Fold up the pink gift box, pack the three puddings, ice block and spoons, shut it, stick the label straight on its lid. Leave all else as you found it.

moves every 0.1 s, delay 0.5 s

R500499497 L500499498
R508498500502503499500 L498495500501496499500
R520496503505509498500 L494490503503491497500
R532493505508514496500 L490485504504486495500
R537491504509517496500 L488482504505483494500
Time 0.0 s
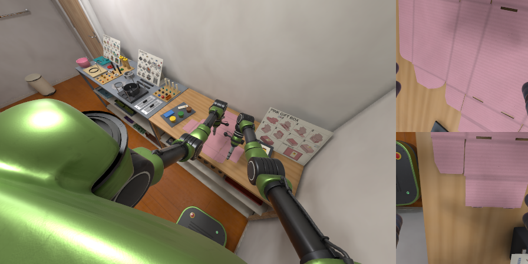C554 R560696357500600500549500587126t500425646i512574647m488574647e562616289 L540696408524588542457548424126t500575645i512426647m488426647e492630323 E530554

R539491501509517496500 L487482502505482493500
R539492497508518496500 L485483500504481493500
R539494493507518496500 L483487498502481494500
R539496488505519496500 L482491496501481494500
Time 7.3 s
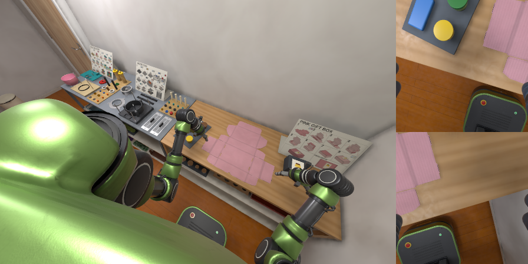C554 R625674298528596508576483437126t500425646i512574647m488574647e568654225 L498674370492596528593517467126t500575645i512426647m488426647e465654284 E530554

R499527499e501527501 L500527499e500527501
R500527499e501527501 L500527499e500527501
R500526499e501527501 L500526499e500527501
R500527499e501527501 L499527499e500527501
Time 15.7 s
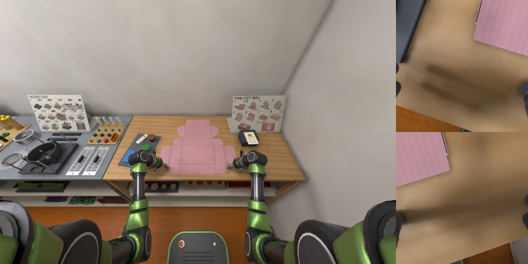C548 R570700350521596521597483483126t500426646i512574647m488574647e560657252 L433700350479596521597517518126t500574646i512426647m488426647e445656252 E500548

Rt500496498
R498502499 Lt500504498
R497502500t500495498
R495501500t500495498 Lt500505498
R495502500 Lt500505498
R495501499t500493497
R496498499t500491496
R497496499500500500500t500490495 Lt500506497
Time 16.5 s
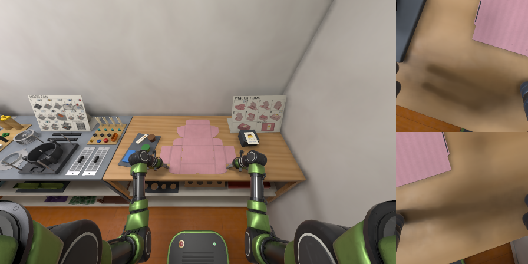C548 R570700351521596521597483483126t500427646i512574647m488574647e560657252 L433700350479596521597517518126t500573646i512426647m488426647e445657252 E500548

R498493499500499501500t500489495
R498491499501499503500t500488495 Lt500507497
R498491499501499506500t500487494 Lt500507497
R497493499502500509500t500487494
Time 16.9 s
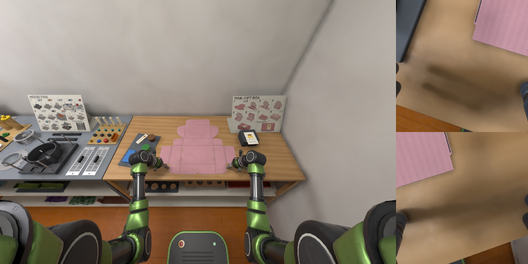C548 R569700351521596521597483483126t500430647i512574647m488574647e560657252 L433700350479595521597517518126t500573646i512426647m488426647e445657252 E500548

R496494499502500511500t500486494 Lt500507496
R494495499502500511500t500486493 Lt500508496
R490495499502499511500t500485493
R484494499501499509500t500485492 Lt500510496
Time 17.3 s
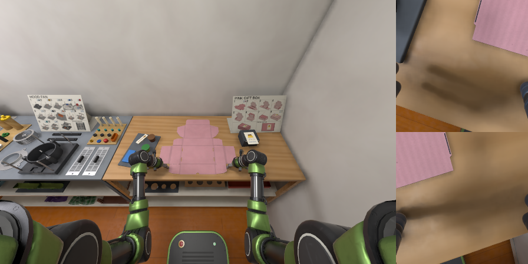C548 R569698350520596522597484483126t500429647i512574647m488574647e560657252 L433700350479596521597517518126t500574646i512426647m488426647e445656251 E500548

R477494499 Lt500511495
R473491499
R469490499500500499500t500500499 Lt500503498
R467491499t500503501 Lt500501500
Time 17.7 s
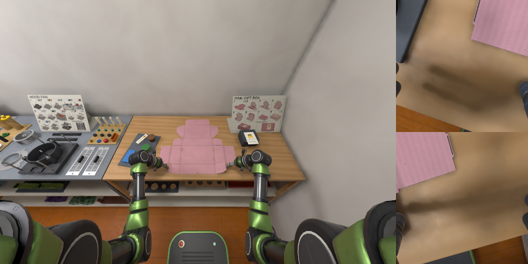C548 R568696350509597523598495482126t500428647i512574647m488574647e560657252 L433700350479595521597518518126t500572646i512426647m488426647e445657251 E500548

R466492499t500504502
R466496499500500499500t500504502 Lt500499501
R466499499500500499500t500504502 Lt500498501
R468504499500500497500t500504502 Lt500497501
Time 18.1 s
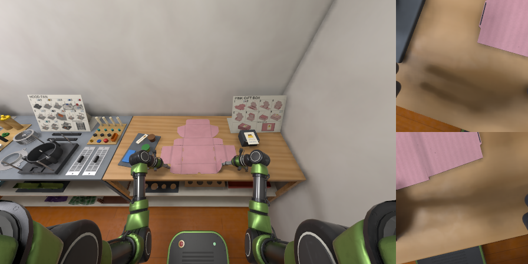C548 R561694350503597524599501483126t500414640i512574647m488574647e560657251 L434700350479595521597518518126t500580643i512426647m488426647e445656251 E500548

R469509500500500496500t500503502 Lt500497501
R473513500499500495500 L499498499t500497502
R477515500499500495500t500501501 L496496499t500497502
R484516500499500496500 L493494499t500496502
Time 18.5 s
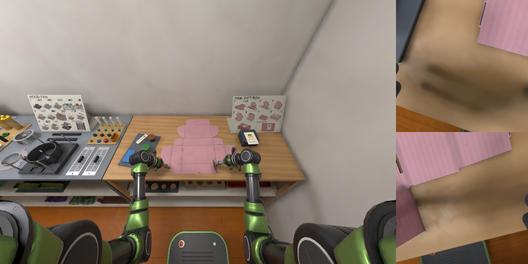C548 R549692350505597524598499483126t500421643i512574647m488574647e559657250 L434700350479595521597518518126t500580644i512426647m488426647e445657251 E500548

R490516499 L490495500
R495515499 L490497500t500499500
R498513499 L493500500
R500512498500500499500 L496501499
